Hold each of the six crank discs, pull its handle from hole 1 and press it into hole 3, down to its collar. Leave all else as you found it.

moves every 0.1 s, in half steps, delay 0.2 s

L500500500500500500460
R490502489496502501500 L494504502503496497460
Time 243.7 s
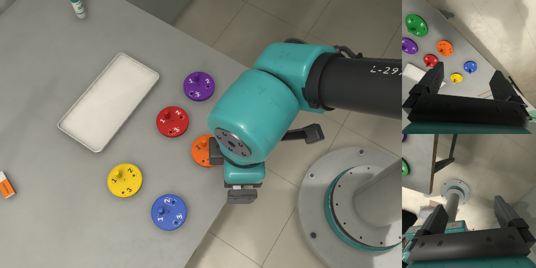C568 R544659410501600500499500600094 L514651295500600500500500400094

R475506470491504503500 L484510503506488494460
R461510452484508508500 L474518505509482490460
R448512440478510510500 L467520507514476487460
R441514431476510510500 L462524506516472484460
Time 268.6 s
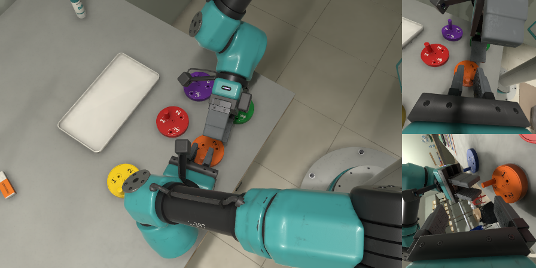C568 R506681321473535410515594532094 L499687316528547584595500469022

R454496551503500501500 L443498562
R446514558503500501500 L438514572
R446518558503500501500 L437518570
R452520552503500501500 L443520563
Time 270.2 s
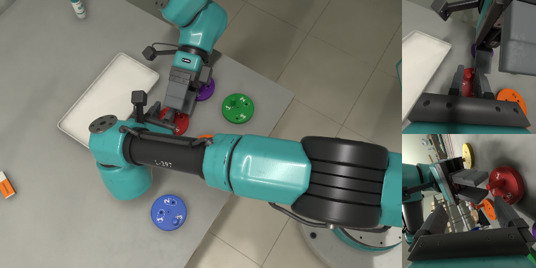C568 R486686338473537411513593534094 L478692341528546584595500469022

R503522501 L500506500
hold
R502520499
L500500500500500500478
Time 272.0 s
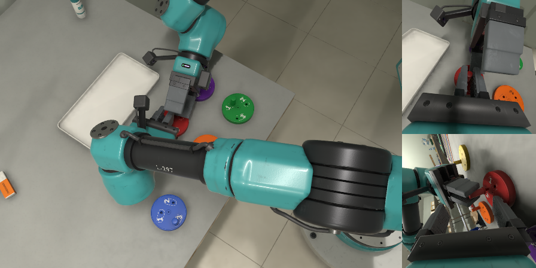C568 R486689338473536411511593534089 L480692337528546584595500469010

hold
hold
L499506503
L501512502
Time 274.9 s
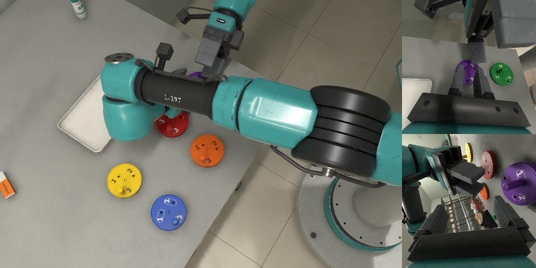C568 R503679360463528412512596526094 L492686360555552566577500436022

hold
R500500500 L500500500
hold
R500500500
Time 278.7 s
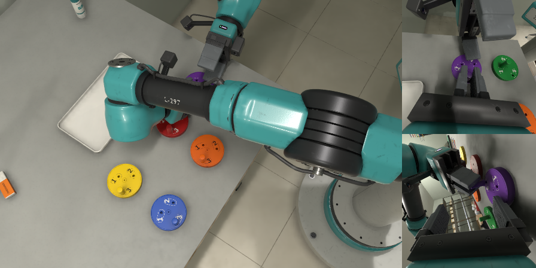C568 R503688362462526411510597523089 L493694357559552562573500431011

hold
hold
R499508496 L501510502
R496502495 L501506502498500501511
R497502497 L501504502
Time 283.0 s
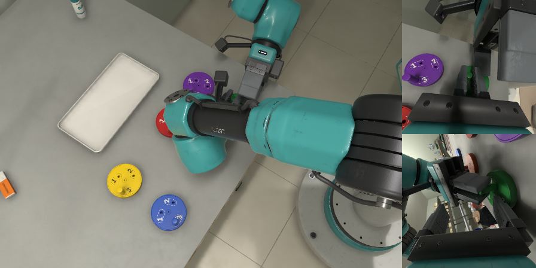C568 R524688346465532412512595529089 L517695350537551578590500457011

hold
L498494501
L498484501
L498476501500500500500
L498478501
L504492482
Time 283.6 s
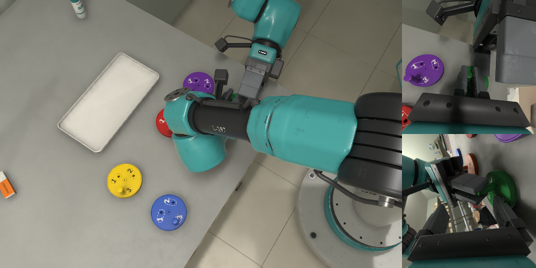C568 R524688346465532412512595529089 L517693350537552577590500457011

L514500447
L512502443
L507502470
hold
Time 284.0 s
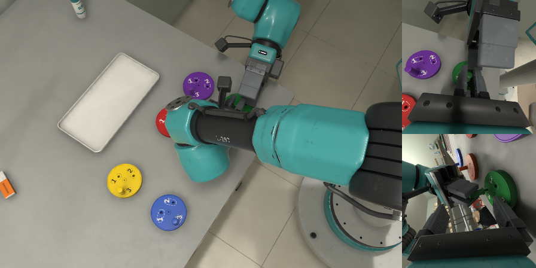C568 R524688346465532412512595529089 L519692343537551578590500457011

hold
hold
L500506500
L500510500
L500516500
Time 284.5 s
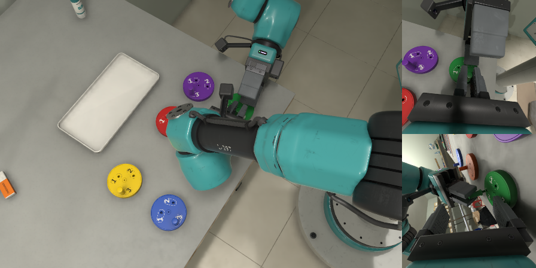C568 R524688346465532412512595529089 L519692341537551577590500457011

L500520500
L500522500
L500522500
hold
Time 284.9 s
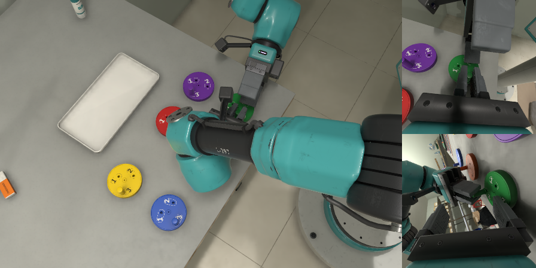C568 R524688346465532412512595529089 L519694341537551578590500457011

L501514502
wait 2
R499506498 L501508502
R497502497 L501504502498500501511
R497502499
R497502499 L499502503
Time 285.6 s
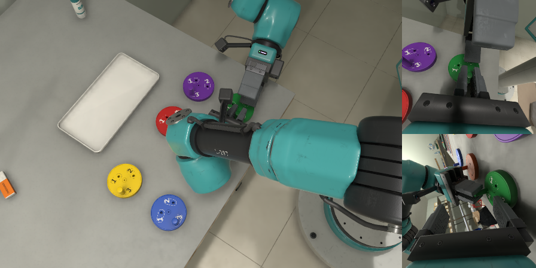C568 R524688346465532412513595530091 L519695341537551578590500457011

hold
R500500500 L500496500
R500480500 L500476500
R501458502 L499454496
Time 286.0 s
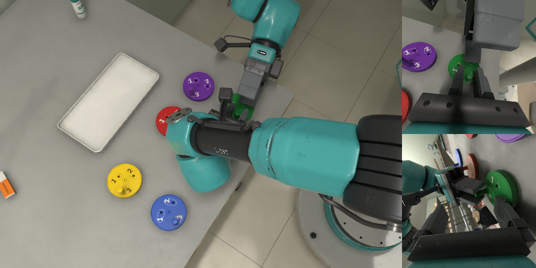C568 R524688345466533412513594530093 L519696342537551578590500457022

R504440513 L493438485
R512434528 L487432473500500500540
R520434548 L478432455500500500540
R525440561 L471438440500500500540
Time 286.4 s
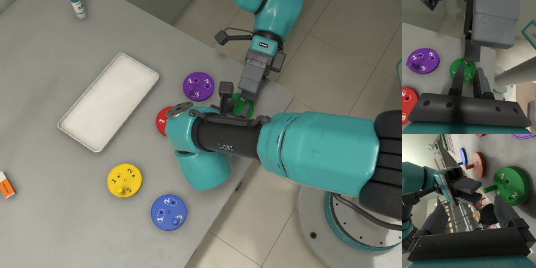C568 R524680347466533412513594530094 L519687340537551577590500457022

R526452565 L468452437500500500539
R524468557 L473466446
R514482535 L485482467
L494494489
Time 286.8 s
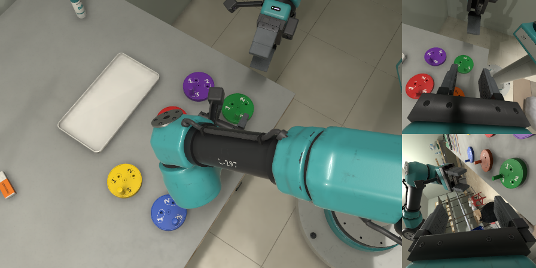C568 R529667359465533412513594530094 L513674329537551578590500457049

hold
hold
hold
hold
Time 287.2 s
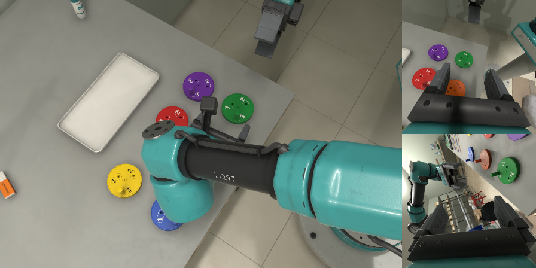C568 R531665363466533412514594530094 L511671324537551578590500457070

hold
hold
hold
hold
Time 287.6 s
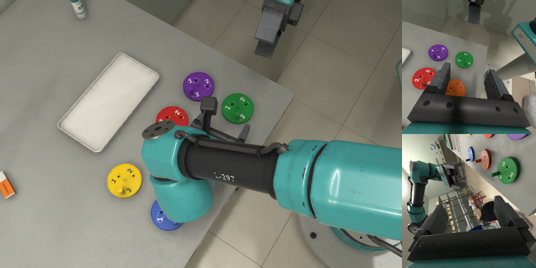C568 R531665363466533412513594530094 L511672324537551578590500457070

hold
hold
hold
hold
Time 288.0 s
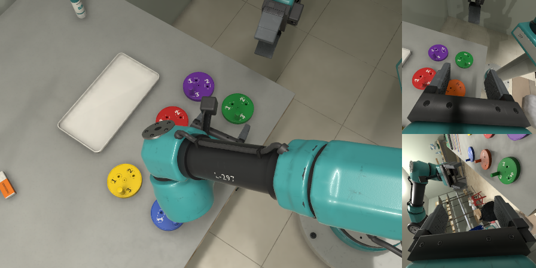C568 R531665363466533412513594530094 L511672324537551578590500457070

done
